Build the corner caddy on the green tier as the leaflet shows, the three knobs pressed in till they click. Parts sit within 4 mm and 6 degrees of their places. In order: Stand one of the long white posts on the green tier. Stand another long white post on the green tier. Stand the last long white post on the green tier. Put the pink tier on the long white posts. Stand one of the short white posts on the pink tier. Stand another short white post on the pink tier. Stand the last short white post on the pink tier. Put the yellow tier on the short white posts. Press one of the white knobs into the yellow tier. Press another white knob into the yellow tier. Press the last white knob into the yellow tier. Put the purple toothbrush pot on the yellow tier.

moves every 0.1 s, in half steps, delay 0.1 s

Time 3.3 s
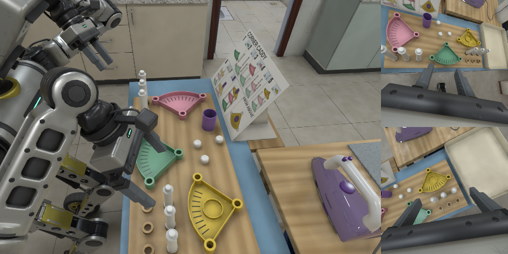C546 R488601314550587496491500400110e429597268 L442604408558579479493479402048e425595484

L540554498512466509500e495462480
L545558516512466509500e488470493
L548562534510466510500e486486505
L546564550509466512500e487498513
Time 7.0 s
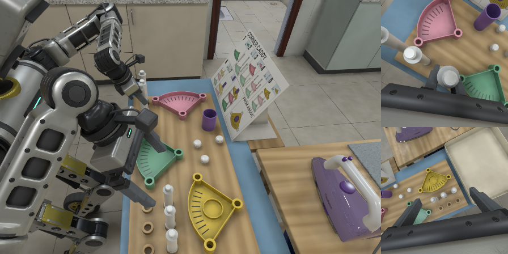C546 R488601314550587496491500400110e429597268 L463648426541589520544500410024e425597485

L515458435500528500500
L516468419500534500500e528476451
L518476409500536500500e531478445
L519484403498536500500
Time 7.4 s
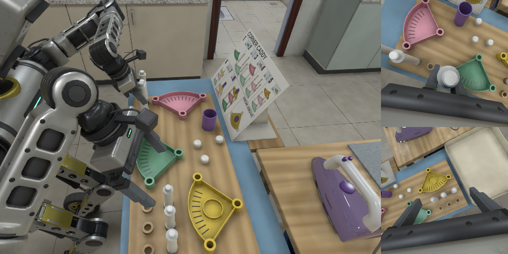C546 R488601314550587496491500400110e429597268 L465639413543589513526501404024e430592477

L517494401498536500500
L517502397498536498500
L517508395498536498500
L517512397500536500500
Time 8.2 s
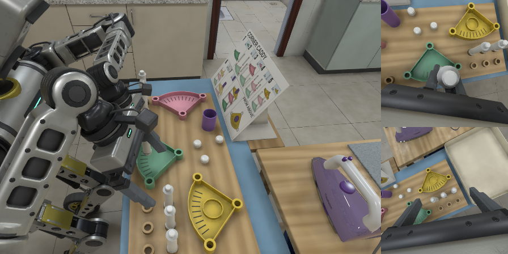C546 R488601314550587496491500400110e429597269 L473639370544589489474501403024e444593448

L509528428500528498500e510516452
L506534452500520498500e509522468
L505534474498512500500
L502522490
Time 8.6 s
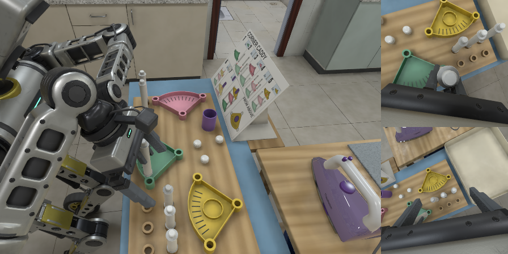C546 R488601314550587496491500400110e429597268 L475645354541589480455501411024e446597437

L500508498500500500500
hold
L500500500
hold
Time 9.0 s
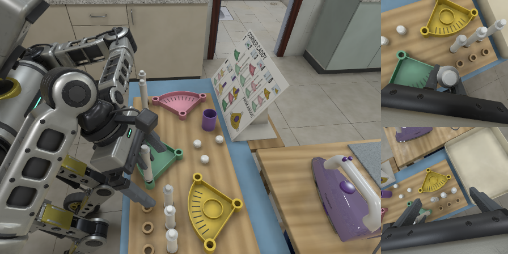C546 R488601314550587496491500400110e429597268 L475648353540589479454500411024e447598437

hold
L500502500
L502506500500502498500
L502512500
L500518500
L498520500
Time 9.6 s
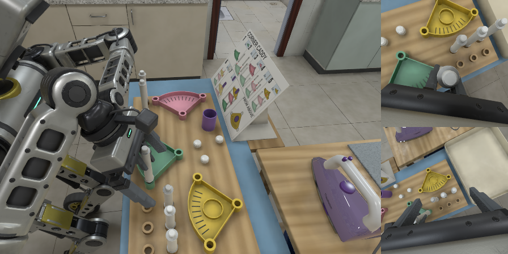C546 R488601314550587496491500400110e429597268 L475649353541589479453501412024e447599437

L498520500
L500514500
hold
hold
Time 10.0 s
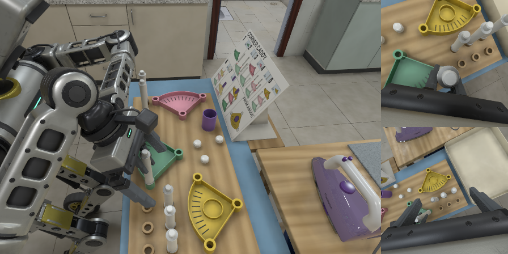C546 R488601314550587496491500400110e429597268 L475653353541589479453501412024e447601437

L500500500500500500520
hold
hold
hold
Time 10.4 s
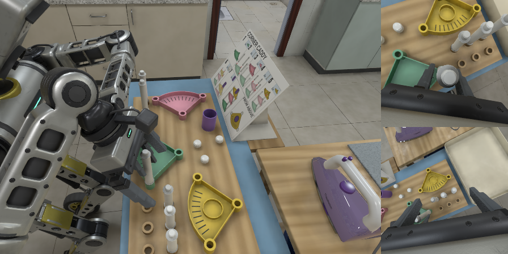C546 R488601314550587496491500400110e429597268 L475653353541589479453501412044e447601437

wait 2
L488476507
L471448517
L457424524500498500500
L453418530
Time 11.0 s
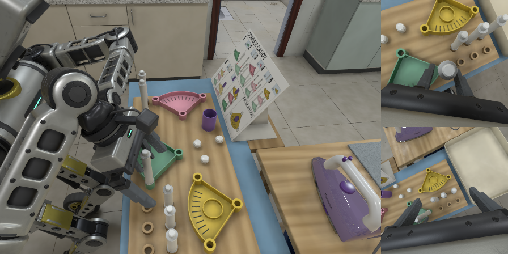C546 R488601314550587496491500400110e429597268 L472648355541589479453501412044e447598438

L456428536500492500500
L464444544500484502500
L471460557500474502500
L475472567502466500500
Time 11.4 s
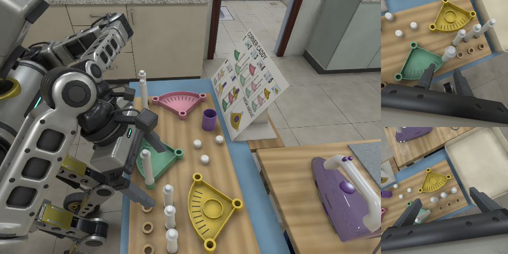C546 R488601314550587496491500400110e429597268 L463633362542589481458500409044e443589445

L476478577502462500500
L474480583500462502500
L476484589500462502500e469478557
L476488595500462500503
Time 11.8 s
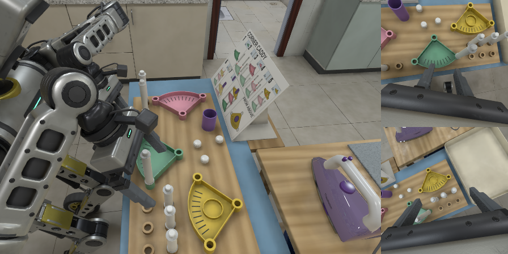C546 R488601314550587496491501400110e429597268 L458627378545589492483500401044e438584454

L475492601500460500500
L477496605500460502500
L483504607502460502500
L487510610502462502500
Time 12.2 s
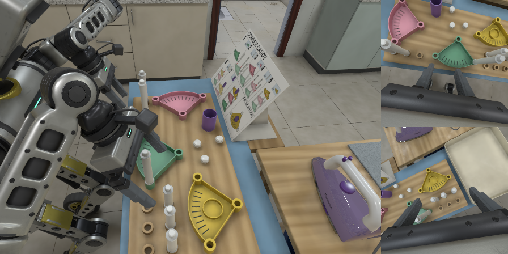C546 R488601314550587496491500400110e429597268 L452625399546589505511499401047e430582468

L495516608502462500500
L505522606500460500500e447518568
L517532601500460502500e445514562
L524534593500464502500
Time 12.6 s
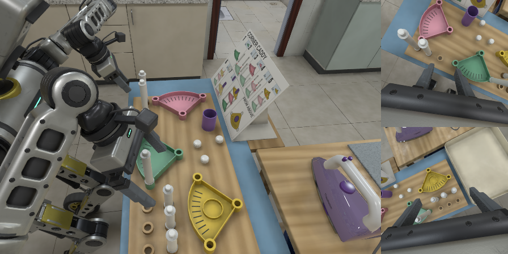C546 R488601314550587496491500400110e429597268 L451629422542589518539500408047e420586484

L522532577502470500500
L519526557502476500500
L513516529
L506506510
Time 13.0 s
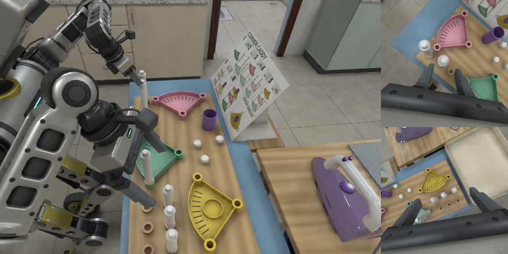C546 R488601314550587496491500400110e429597268 L456635438537589526559500419047e413592492

hold
hold
L506524502
L510550506
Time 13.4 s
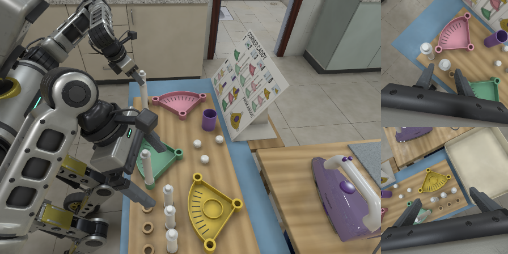C546 R488601314550587496491500400110e429597268 L456636440536589527560500420047e413593493

L514572509
L516578511500500498500
L514570511e504526504
L508552506
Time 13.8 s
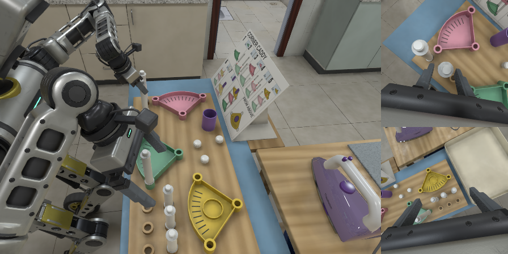C546 R488601314550587496491500400110e429597268 L459649441536589527560500420047e415599494

L504528502500500500500
hold
hold
L500498500500500500460
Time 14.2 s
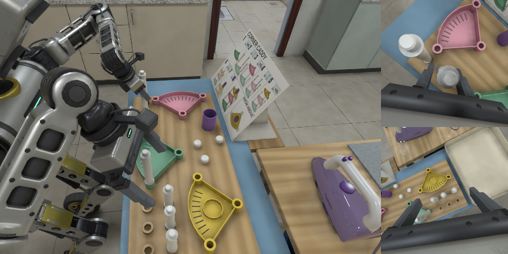C546 R488601314550587496491500400110e429597268 L460657442537589528560500420047e415602495

L500498500500500500460
L500500500500500500460
L500500500500500500490
L500500500500500500490
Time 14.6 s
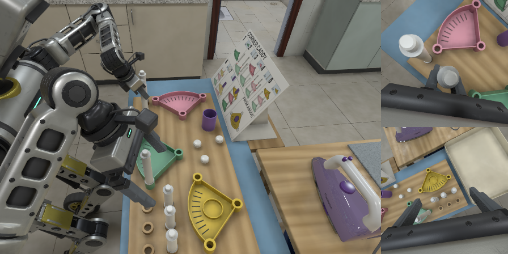C546 R488601314550587496491500400110e429597268 L460656442537589528560500420024e415602495

L500500500500500500490
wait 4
L500474500
L502446496500502500500
L511436486500506500500
L519442475500512500500
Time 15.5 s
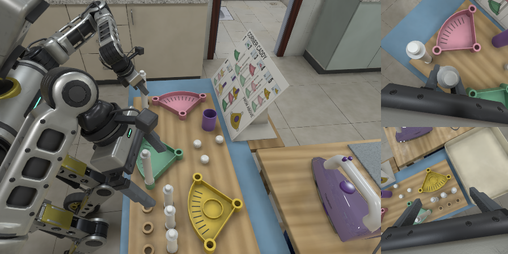C546 R488601314550587496491500400110e429597268 L461649442537589527559500419024e414600494

L534450454500520500500
L545458436500528500500
L554468422500534500500e544474450
L558478415500536500500e547478446
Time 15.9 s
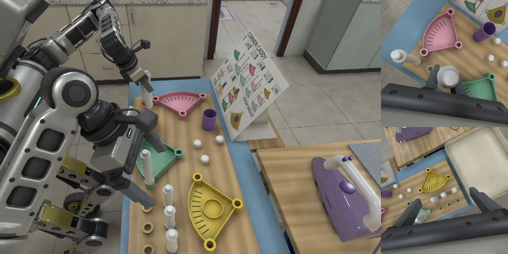C546 R488601314550587496491500400110e429597268 L468639431540589521545501411024e420594488

L560488411500536500500e549486440
L562496407498536498500
L560502407498538498500
L558508407498538500500
